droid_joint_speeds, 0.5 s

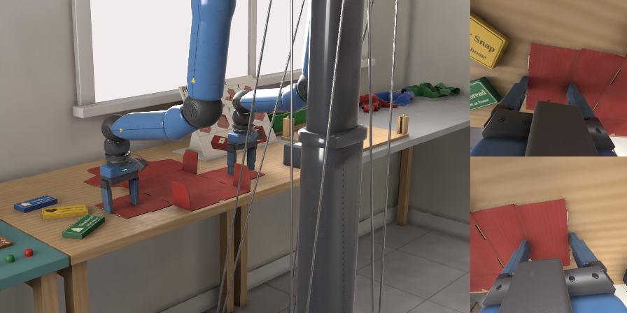R joints 5 -1 80 3 -80 -6, 417 -234 14, 0 5 -100, 1 -100 -5, 81. L joints 8 -1 80 3 -80 -8, 413 254 14, 0 -4 -100, 1 -100 4, 80. Torso joints 832. Base. Camera -1091 1334 675, 67 -69 -27, -71 -70 1

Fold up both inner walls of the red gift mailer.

[-0.03, -0.03, 0.14, 0.00, -0.11, 0.04, 0.15, -0.03, -0.03, 0.14, 0.00, -0.11, 0.04, 0.15, 0.000, 0.000, 0.000, 0.000]
